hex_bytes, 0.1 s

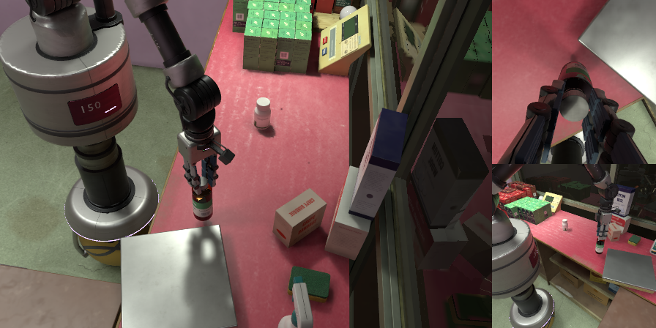R -74 856 701, 0 100 0, -81 0 -59, 28. Camera 1031, 3 75 66, 100 -4 0

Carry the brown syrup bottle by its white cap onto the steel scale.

82182C76B800800800D83
